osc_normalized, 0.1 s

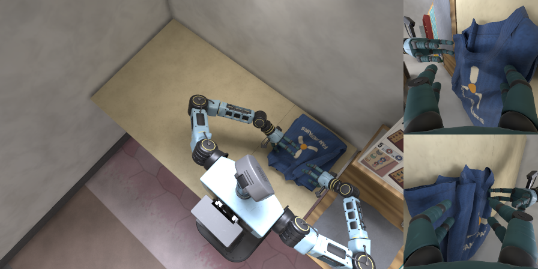R 380 -147 103, -1 76 -65, -1 65 76, 64, tips 19 -41 131, 19 40 131, -19 40 131, -19 -40 131. L 402 9 103, 4 -82 -57, -3 57 -82, 112, tips 19 66 131, 19 -66 131, -19 -66 131, -19 66 131. Base. Camera -130 -108 1700, 18 29 -94, 69 -72 -9

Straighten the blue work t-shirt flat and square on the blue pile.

[-0.002, -0.015, 0.022, 0.007, -0.005, 0.000, -0.36, 0.000, -0.011, 0.000, 0.000, 0.009, 0.000, 0.000, 0.011, 0.000, 0.000, -0.009, 0.000, 0.000, 0.000, 0.000, 0.000, 0.000, 0.000, -1.00, 0.000, 0.000, 0.000, 0.000, 0.000, 0.000, 0.000, 0.000, 0.000, 0.000, 0.000, 0.000, 0.000, 0.000, 0.000]
